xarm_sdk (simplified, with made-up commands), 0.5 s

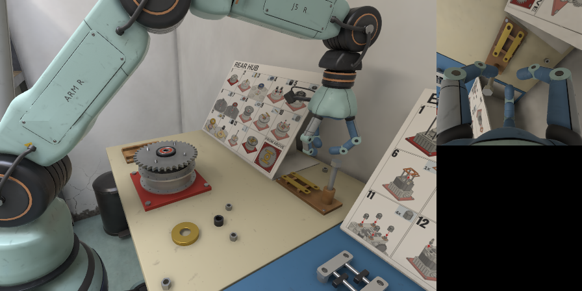R 526 -188 108, -1 0 -100, 100 -3 -1, 33, tips 0 -29 134, 19 11 132, -19 11 132. Base. Camera 66 -462 345, 49 76 -42, 84 -54 1
arm.set_servo_cartesian([525.8, -188.0, 108.5, -179.2, -0.2, 88.2])
arm.set_gripper_position(196)
arm.move_thumb(0.0, -28.9, 133.8)
arm.move_index(18.9, 11.4, 131.8)
arm.move_middle(-18.9, 11.4, 131.8)
base.move(0.0, 0.0, 0.0)

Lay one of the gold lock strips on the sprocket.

arm.set_servo_cartesian([532.7, -177.6, 63.7, -179.7, 0.2, 87.8])
arm.set_gripper_position(193)
arm.move_thumb(0.0, -24.0, 132.7)
arm.move_index(20.3, 12.4, 132.6)
arm.move_middle(-20.4, 12.5, 132.6)
